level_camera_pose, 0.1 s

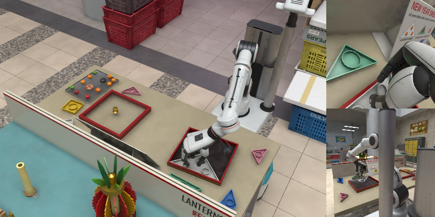R 171 1279 1073, 1 100 5, -100 1 -2, 17, tips 21 39 177, 22 93 178, 9 62 105, -14 57 94, -30 56 85. Base. Camera 1348, 2 66 75, 100 -2 0
R543820518501600505400501498017t500500500i500500500m500500500r500500500l500500500 B500500500

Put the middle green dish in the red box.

R540819516500600503405501470001t500511500i501488500l500499501
